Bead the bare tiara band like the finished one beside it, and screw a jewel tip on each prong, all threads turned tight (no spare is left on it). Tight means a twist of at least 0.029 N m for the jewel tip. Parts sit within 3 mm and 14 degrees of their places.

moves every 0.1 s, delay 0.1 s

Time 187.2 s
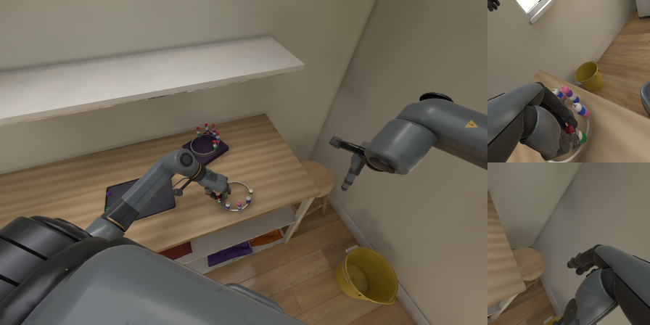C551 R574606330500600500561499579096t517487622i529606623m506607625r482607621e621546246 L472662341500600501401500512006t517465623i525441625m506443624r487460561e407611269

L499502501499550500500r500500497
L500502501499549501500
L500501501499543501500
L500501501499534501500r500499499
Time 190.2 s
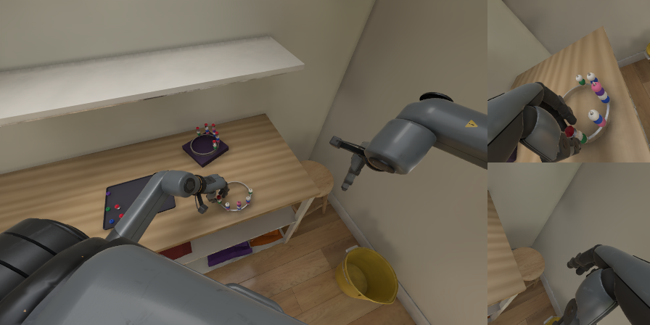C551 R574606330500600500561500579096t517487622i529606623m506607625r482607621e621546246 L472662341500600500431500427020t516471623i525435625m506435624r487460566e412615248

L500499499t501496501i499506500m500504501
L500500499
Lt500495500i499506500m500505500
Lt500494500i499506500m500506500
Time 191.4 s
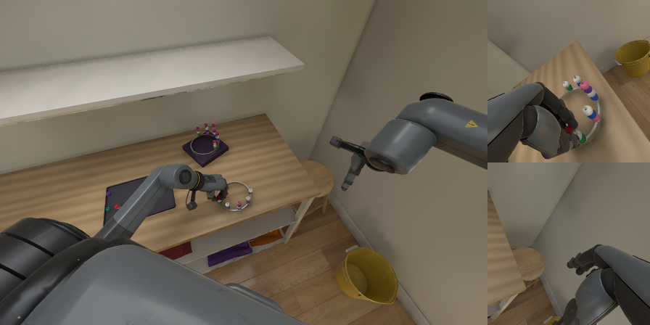C551 R574606330500600500561499579096t517487622i529606623m506607625r482607621e621546246 L472662341499600500410500457006t517465624i524442625m506442624r487460564e407613257

L499502501499547499500t501489496
L500502501499547499500r500500497e507494546
L500502502500547500500
L500501502500548501500r500499497
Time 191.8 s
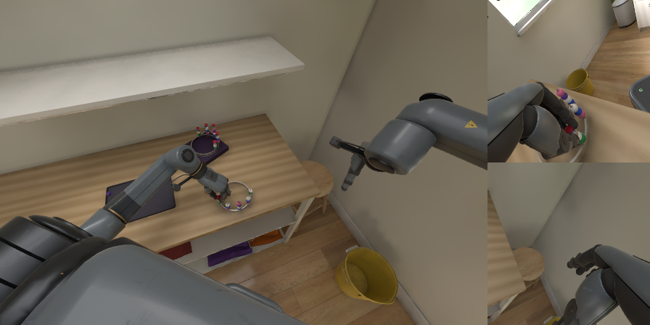C551 R574606330500600500561499579096t517487622i529606623m506607625r482607621e621546246 L472662341500600500403500526006t516465623i524443625m506442624r487460561e407609277

L500501501499546501500
L501501501499540500500e517492533
L501501501499532500500r500499499
L501500500500518501500
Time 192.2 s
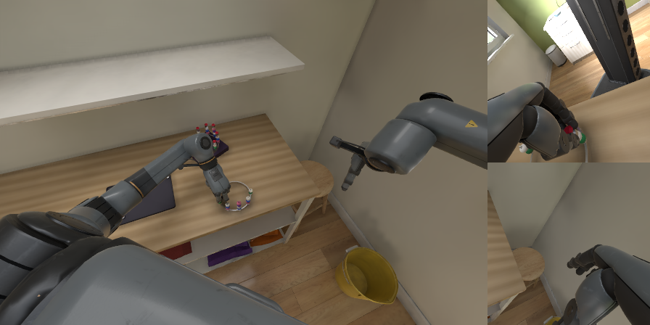C551 R574606330500600500561500579096t517487622i529606623m506607625r482607621e621546246 L472662341500600500440500580006t516465623i524443625m506443624r487459558e412605294

L500500500500506501500
hold
hold
Lt501494499i500503499m500502499
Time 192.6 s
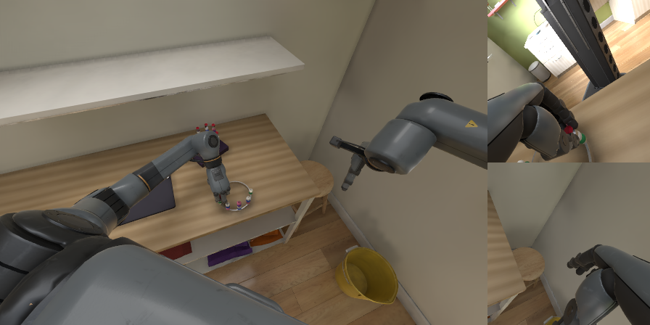C551 R574606330500600500561500579096t517487622i529606623m506607625r482607621e621546246 L472662341500600500454500589007t516465624i524443625m506442624r487458557e415604298

Lt501500500i500499500m500501500
Lt500501500m500499500
L500500500501498500500t500501500i500498500m500498500
L500501500501485500500t500502500i500498500m500497500
L500501499500470500500t500503500i500497500m500497500
L500501499500457500500t500506499i501492499m500493500r500501504e485512464
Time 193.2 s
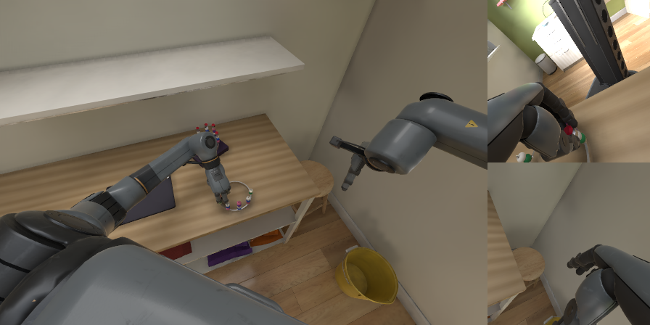C551 R574606330500600500561500579096t517487622i529606623m506607625r482607621e621546246 L472662341500600500441500580011t516468624i525440625m506440624r487458557e413604296

L500500499501449500500t500504500m500496500r500501505
L499500498501446500500t500502500i500496499r500502506e485511447
L499499499501445500500r500501506
L500499499501444500500i500501500
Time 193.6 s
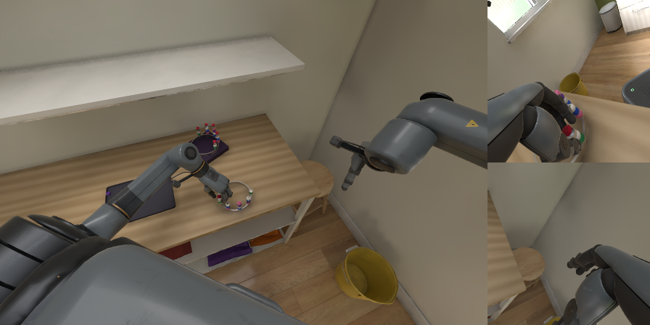C551 R574606330500600500561500579096t517487622i529606623m506607625r482607621e621546246 L472663341499600499401499516021t516472624i525434624m506435624r487460563e407609277

L501499499501445500500t501500500e502509446
L501499499501445500500
L502499499502446500500i500501500r500500501
L502498500502453500500e541516453
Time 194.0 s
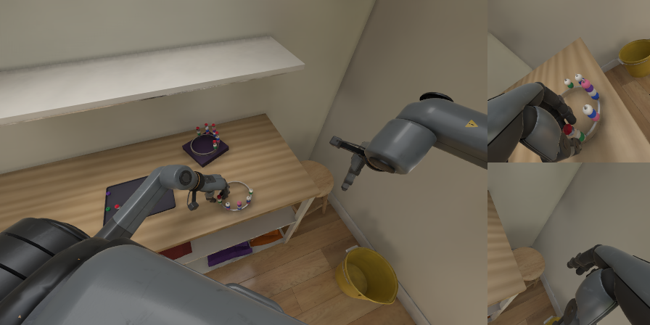C551 R574606330500600500561500579096t517487622i529606623m506607625r482607621e621546246 L472662340500600499422499437021t517472624i525434624m506435624r487460566e407613255

L501498501501463500500e552517460
L501499501500479501500
L500500501500493501500
L500500501
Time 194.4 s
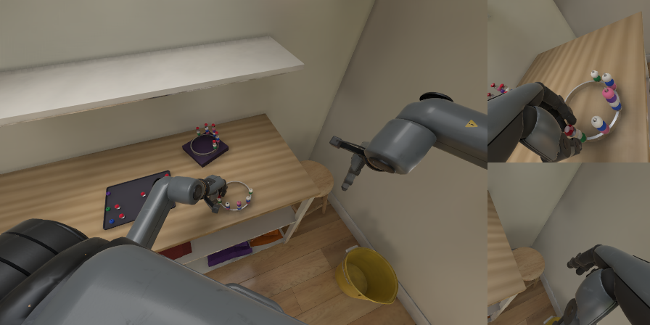C551 R574606330500600500561500579096t517487622i529606623m506607625r482607621e620546246 L472662340500600500457500409020t517472624i525435624m506435624r487460567e423619239

hold
Lt500497500i500502500m500502500
Lt500495500i500504500m500504500
L501500500m500504500
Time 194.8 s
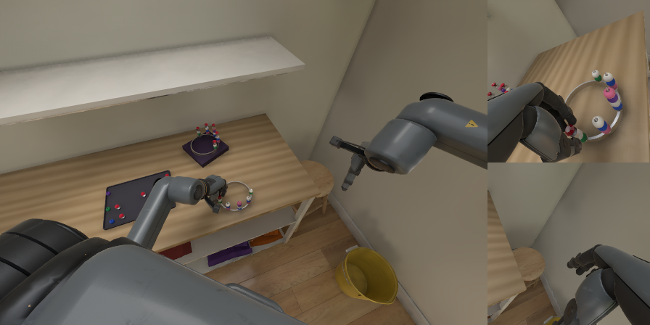C551 R574606330500600500561500579096t517487622i529606623m506607625r482607621e621546246 L472662340500600500457500409018t517471624i525436624m506436624r487460567e424619239

Lt500495500i500504500m500505500
Lt500496500i500504500m500505500
L500501500t500496500i500504500m500505500
Lt500501500i500499500m500505500
